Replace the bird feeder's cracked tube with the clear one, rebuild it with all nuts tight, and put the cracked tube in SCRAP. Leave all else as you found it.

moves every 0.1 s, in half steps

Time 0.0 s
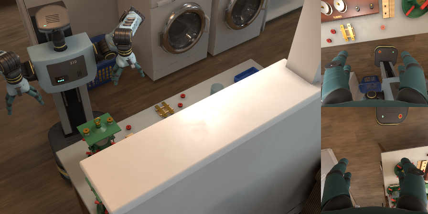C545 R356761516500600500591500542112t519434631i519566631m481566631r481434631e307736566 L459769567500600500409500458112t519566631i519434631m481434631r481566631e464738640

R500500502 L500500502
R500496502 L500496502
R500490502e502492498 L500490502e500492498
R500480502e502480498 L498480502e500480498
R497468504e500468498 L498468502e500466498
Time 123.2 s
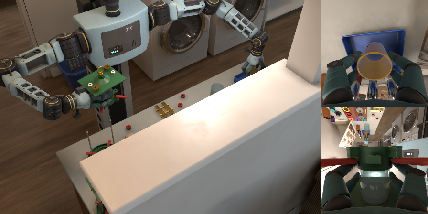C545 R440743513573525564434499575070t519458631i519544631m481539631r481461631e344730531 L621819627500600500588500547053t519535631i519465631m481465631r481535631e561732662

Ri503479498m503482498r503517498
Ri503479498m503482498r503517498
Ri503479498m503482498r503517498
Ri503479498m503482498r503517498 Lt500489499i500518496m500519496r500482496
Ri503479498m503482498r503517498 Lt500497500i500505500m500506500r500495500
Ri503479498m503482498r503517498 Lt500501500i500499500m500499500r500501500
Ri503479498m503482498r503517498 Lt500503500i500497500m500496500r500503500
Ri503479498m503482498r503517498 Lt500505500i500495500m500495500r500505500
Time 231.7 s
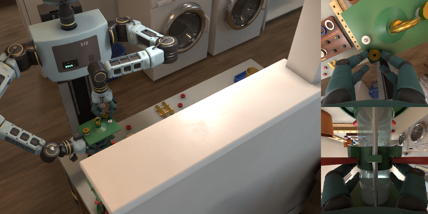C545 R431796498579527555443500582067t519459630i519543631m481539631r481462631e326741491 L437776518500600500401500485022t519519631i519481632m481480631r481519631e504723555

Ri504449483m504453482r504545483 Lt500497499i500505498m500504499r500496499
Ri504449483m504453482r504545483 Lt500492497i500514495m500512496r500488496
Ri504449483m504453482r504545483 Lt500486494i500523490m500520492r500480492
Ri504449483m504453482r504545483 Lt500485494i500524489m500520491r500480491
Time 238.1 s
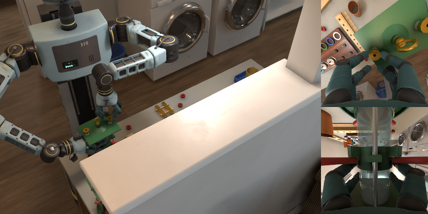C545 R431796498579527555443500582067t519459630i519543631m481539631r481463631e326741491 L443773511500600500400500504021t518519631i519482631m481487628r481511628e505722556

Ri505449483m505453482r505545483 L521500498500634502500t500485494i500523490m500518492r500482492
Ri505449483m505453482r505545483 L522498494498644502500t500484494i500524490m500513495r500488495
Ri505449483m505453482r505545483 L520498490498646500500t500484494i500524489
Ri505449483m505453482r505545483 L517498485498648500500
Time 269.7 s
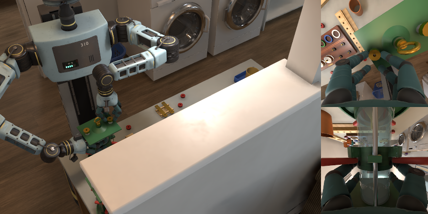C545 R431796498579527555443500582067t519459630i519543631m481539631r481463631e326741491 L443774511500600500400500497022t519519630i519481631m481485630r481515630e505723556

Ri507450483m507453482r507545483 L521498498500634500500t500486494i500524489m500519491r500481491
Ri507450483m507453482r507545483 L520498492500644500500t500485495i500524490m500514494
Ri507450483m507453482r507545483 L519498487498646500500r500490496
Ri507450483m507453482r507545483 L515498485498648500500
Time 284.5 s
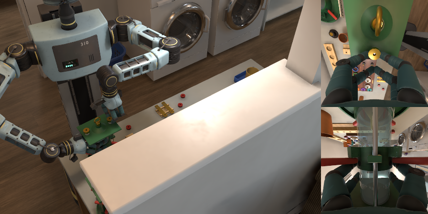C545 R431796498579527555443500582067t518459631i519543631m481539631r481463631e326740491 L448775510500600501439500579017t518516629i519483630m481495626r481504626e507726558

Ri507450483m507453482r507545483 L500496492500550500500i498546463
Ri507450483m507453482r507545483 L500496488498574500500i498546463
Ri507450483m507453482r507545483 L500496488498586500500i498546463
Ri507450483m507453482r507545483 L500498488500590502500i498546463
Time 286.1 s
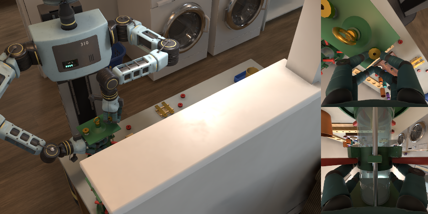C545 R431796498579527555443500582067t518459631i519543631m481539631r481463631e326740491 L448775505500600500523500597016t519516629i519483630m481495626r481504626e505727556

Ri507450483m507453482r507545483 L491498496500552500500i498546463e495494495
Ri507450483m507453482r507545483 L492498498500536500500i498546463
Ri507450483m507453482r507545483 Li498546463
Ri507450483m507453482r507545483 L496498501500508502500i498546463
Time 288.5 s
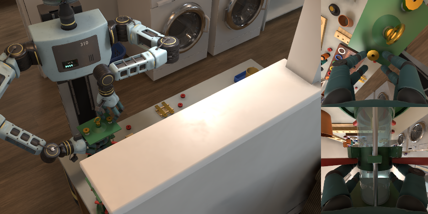C545 R431796498579527555443500582067t518459631i519543631m481539631r481463631e327740491 L444774511500600500407500538031t519524631i519476631m481476631r481524631e506724557

Ri506450483m506453482r506545483
Ri506450483m506453482r506545483
Ri506450483m506453482r506545483
Ri506450483m506453482r506545483
Ri506450483m506453482r506545483 L504498503
Ri506450483m506453482r506545483 L506500503t500492500i500508500m500508500r500492500
Ri506450483m506453482r506545483 Lt500489500i500512500m500511500r500488500
Ri506450483m506453482r506545483 Lt500495500i500504500m500504500r500496500
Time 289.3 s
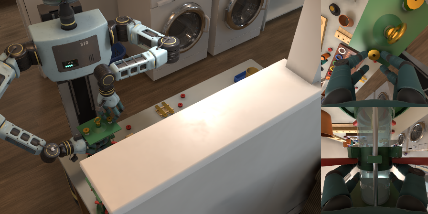C545 R431796498579527555443500582067t518459631i519543631m481539631r481463631e327740491 L445774511500600500407500538022t519518631i519480631m481482631r481518631e506724557

Ri506450483m506453482r506545483 Lt500493496i500515494m500513494r500486494
Ri506450483m506453482r506545483 Lt500480489i500534480m500529482r500471482
Ri506450483m506453482r506545483 Lt500469480i500546464m500541467r500459467
Ri506450483m506453482r506545483 Lt500470482i500545466m500531475r500469475
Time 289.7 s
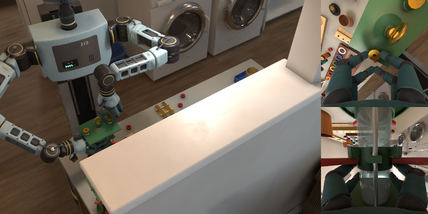C545 R431796498579527555443500582067t518459631i519543631m481539631r481463631e327740491 L445775511500600500407500538019t519517629i519482630m481495625r481504625e506724557

Ri506450483m506453482r506545483 Lt499468481i500546464m500532475r500469474
Ri506450483m506453482r506545483 L500498502498502500500i500546465r500469475
Ri506450483m506453482r506545483
Ri506450483m506453482r506545483
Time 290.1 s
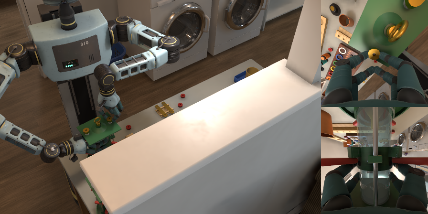C545 R431796498579527555443500582067t518459631i519543631m481539631r481463631e327740491 L445775512500600500408500538017t518515629i519482630m481496625r481505626e506724557

Ri506450483m506453482r506545483 Lt501470483r500468474
Ri506450483m506453482r506545483
Ri506450483m506453482r506545483
Ri506450483m506453482r506545483
Ri506450483m506453482r506545483 L500498500500508500500
Ri506450483m506453482r506545483 L502498500500520500500
Ri506450483m506453482r506545483 L502498498500530500500i500546464
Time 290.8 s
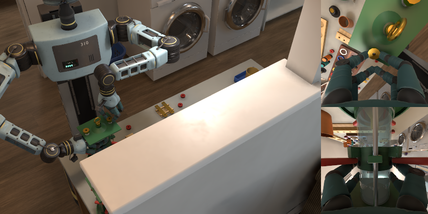C545 R431796498579527555443500582067t518459631i519543631m481539631r481463631e326740491 L445775512501600500410501544016t518515629i519482630m481496626r481505626e506724557

Ri506450483m506453482r506545483 L502498498500534502500
Ri506450483m506453482r506545483 L503498496500536502500
Ri506450483m506453482r506545483 L503498496500536502500
Ri506450483m506453482r506545483 L500498498500528500500
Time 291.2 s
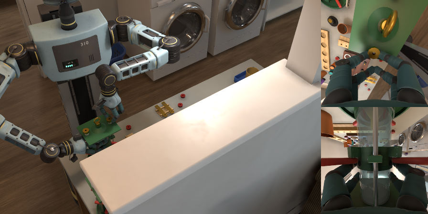C545 R431796498579527555443500582067t518459630i519543631m481539631r481463631e326740491 L446775511500600500421500561016t519515629i519482630m481496626r481505626e506725558

Ri506450483m506453482r506545483 L498498500500518500500
Ri506450483m506453482r506545483
Ri506450483m506453482r506545483
Ri506450483m506453482r506545483
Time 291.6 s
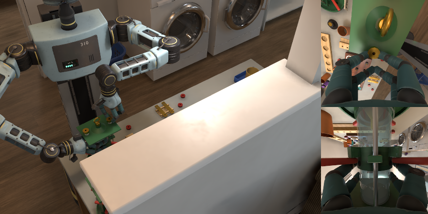C545 R431796498579527555443500582067t518459630i519543631m481539631r481463631e326740491 L446774511500600500424500565016t519514629i519482630m481496626r481505626e506725557

Ri506450483m506453482r506545483
Ri506450483m506453482r506545483 L498498500500508502500
Ri506450483m506453482r506545483 L499498494500530502500
Ri506450483m506453482r506545483 L500498490500552500500
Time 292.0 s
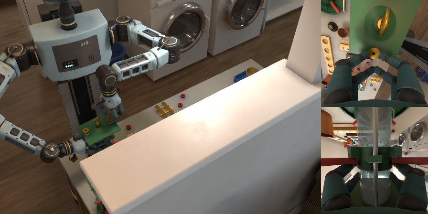C545 R431796498579527555443500582067t518459630i519543631m481539631r481463631e326740491 L447774510500600500429500571016t519514629i519482630m481496626r481505626e506725558

Ri506450483m506453482r506545483 L500498488500568500500
Ri506450483m506453482r506545483 L500498488500568500500t500472484i499547463
Ri506450483m506453482r506545483 L498500491500548502500
Ri506450483m506453482r506545483 L497500495
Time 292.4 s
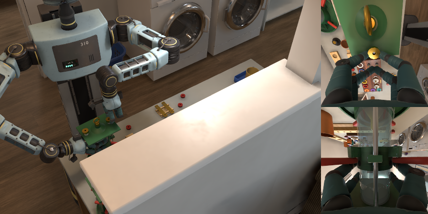C545 R431796498579527555443500582067t518459630i519543631m481539631r481463631e326740491 L448774509501600500456500590016t519515629i519483630m481496626r481505626e506725557

Ri506450483m506453482r506545483
Ri506450483m506453482r506545483
Ri506450483m506453482r506545483
Ri506450483m506453482r506545483 L494500501500504500500
Ri506450483m506453482r506545483 L493500497500518500500
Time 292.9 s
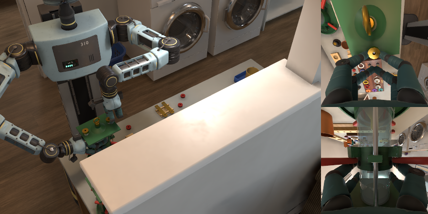C545 R431796498579527555443500582067t518459630i519543631m481539631r481463631e326740491 L448774509500600500458500591016t519515629i519483630m481496626r481505626e506725557

Ri506450483m506453482r506545483 L491500492500538500500
Ri506450483m506453482r506545483 L492500490500540502500
Ri506450483m506453482r506545483 L491502494500528502500
Ri506450483m506453482r506545483 L491502496
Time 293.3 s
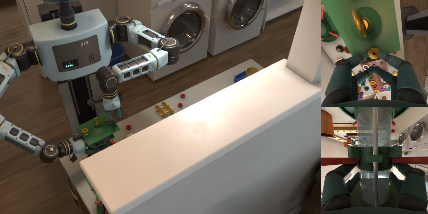C545 R431796498579527555443500582067t518459630i519543631m481539631r481463631e326740491 L448774508500600500474500597017t519515629i519483630m481496626r481505626e506726557

Ri506450483m506453482r506545483
Ri506450483m506453482r506545483
Ri506450483m506453482r506545483
Ri506450483m506453482r506545483 Lt500480491i500534480m500522485r500477485
Ri506450483m506453482r506545483 L492500498t500495498i500509497m500506497r500494497
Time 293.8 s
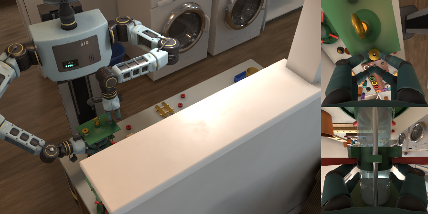C545 R431796498579527555443500582067t518459631i519543631m481539631r481463631e326740491 L447774507500600500476500597017t518516629i519483630m481495626r481505626e505726556

Ri506450483m506453482r506545483 L490502498t500501500i500498500m500499500r500501500
Ri506450483m506453482r506545483 Lt500503500i500496500m500497500r500503500
Ri506450483m506453482r506545483 L492500500500488500500t501503500i500495500m500496500r500504500
Ri506450483m506453482r506545483 L495498507500454500500i500497500
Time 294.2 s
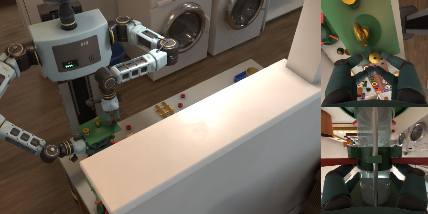C545 R431796498579527555443500582067t518459631i519543631m481539631r481463631e327741491 L446775507500600500475500597025t518520630i519479630m481492626r481508627e505726556

Ri506450483m506453482r506545483 L495498515498422500500
Ri506450483m506453482r506545483 L492500519498400500500i500499500m500493502r500507502
Ri506450483m506453482r506545483 L488500518500392500500t500501501m500490503r500510503e502492502
Ri506450483m506453482r506545483 L485498515500388500500t500502502i500498501m500489504r500511504
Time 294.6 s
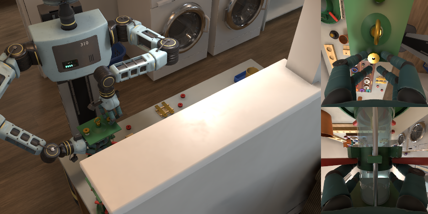C545 R431796498579527555443500582067t518459631i519543631m481539631r481463631e327741491 L445775509500600500431500572027t519521630i519478630m481486628r481514628e505725556

Ri506450483m506453482r506545483 L486498511500398500500m500491503r500509503
Ri506450483m506453482r506545483 L490498508500430500500
Ri506450483m506453482r506545483
Ri506450483m506453482r506545483 Lr500501500
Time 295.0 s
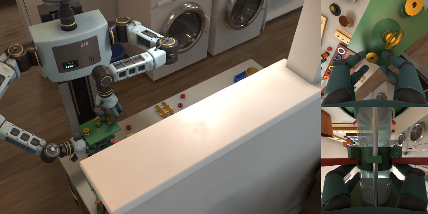C545 R431796498579527555443500582067t518459631i519543631m481539631r481463631e326741491 L443775510500600500406500533031t519523631i519476631m481478631r481523631e504724555

Ri506450483m506453482r506545483
Ri506450483m506453482r506545483
Ri506450483m506453482r506545483 Li500501499
Ri506450483m506453482r506545483
Ri506450483m506453482r506545483
Ri506450483m506453482r506545483 L505498505500494500500
Ri506450483m506453482r506545483 L510498510498488500500t499497500i500501500m500501501r500498501
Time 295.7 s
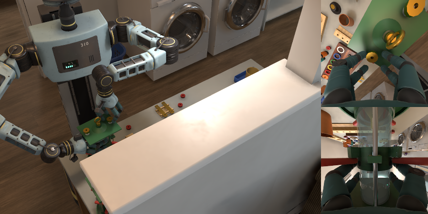C545 R431796498579527555443500582067t518459631i519543631m481539631r481463631e326741491 L443775510500600500405500531031t519523631i519476631m481478631r481523631e504724556

Ri506450483m506453482r506545483 L510498510498488500500t499491499m500509500r500491500
Ri506450483m506453482r506545483 Lt500488496i500516495m500516495r500484495
Ri506450483m506453482r506545483 Lt500498500i500501500m500501500r500498500
Ri506450483m506453482r506545483 L502500502t500501500i500502501m500503501r500497501
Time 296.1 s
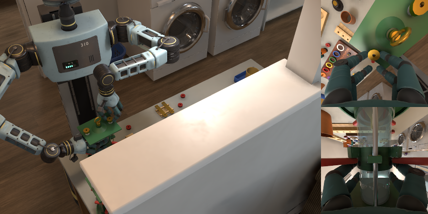C545 R431796498579527555443500582067t518459631i519543631m481539631r481463631e326741491 L444775511500600500404500527023t519518631i519479630m481486629r481514629e506724557

Ri506450483m506453482r506545483 Li500497501r500500502
Ri506450483m506453482r506545483
Ri506450483m506453482r506545483 Lt500488495i500517494m500514493r500485493
Ri506450483m506453482r506545483 Lt500475488i500536482m500531480r500468480
Ri506450483m506453482r506545483 Lt500466479i500547466m500541464r500459464
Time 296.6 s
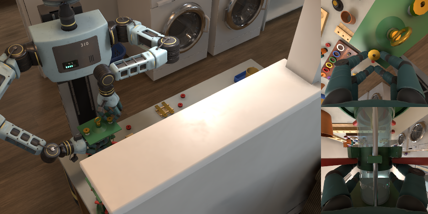C545 R431796498579527555443500582067t518459631i519543631m481539631r481463631e326741491 L444775511500600500404500527020t518517630i519481630m481494627r481505627e506724557

Ri506450483m506453482r506545483 Lt500467480m500535469r500466469
Ri506450483m506453482r506545483 Lr500466470
Ri506450483m506453482r506545483 Lm500534470
Ri506450483m506453482r506545483
Ri506450483m506453482r506545483
Ri506450483m506453482r506545483 L500496500500504500500
Ri506450483m506453482r506545483 L502496500500514500500
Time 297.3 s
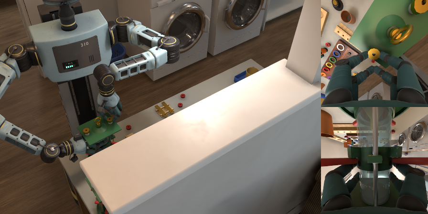C545 R431796498579527555443500582067t518459631i519543631m481539631r481463631e326741491 L445775512500600500404500528017t518515629i519482630m481495627r481504627e506724557

Ri506450483m506453482r506545483 L504496499500526500500
Ri506450483m506453482r506545483 L504498499500532502500
Ri506450483m506453482r506545483 L504498499500536502500t501470482i500545466
Ri506450483m506453482r506545483 L505498497500536502500
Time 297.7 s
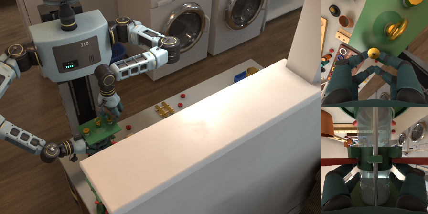C545 R431796498579527554444500583067t518459631i519543631m481539631r481463631e326741491 L445775511500600500410500543016t519514629i519482630m481495627r481504627e506725557

Ri506450483m506453482r506545483 L503498496498532500500
Ri506450483m506453482r506545483 L500498498498522500500
Ri506450483m506453482r506545483
Ri506450483m506453482r506545483
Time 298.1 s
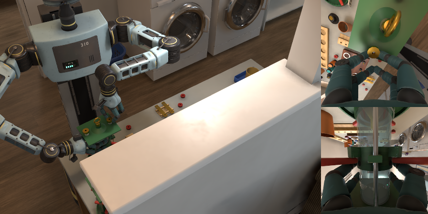C545 R431796498580527554444500583067t518459630i519543631m481539631r481463631e326741491 L446774511500600500416501555016t520514629i519482630m481495627r481504627e506725558

Ri506450483m506453482r506545483
Ri506450483m505453482r506545483
Ri506450483m505453482r506545483 Lt499473485i500542470m500532474r500469474
Ri506450483m505453482r506545483 L498494500t499487494i500522490m500516490r500484490
Ri506450483m505453482r506545483 L498486500t500501500i500499500m500499500r500501500
R501498506500498498500i506450483m505453482r506545483 L498478500t500502500i500498500m500497500r500503500
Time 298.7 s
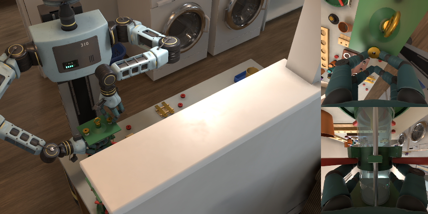C545 R431796498579527554444500583067t518459631i519543631m481539631r481463631e326741491 L446774511500600500417500555019t520516629i519481630m481494627r481505627e506725558

Ri506450483m505453482r506545483 L498470500t500503500i500496500m500496500r500504500
Ri506450483m505453482r506545483 L498472502500498500500t500507501i500494500m500488502r500513502
Ri506450483m505453482r505545483 L497480504500490500500t499507501i500495500m500487503r500514503
Ri506450483m505453482r505545483 L495488505500466500500t499505501i500498500m500487503r500513503
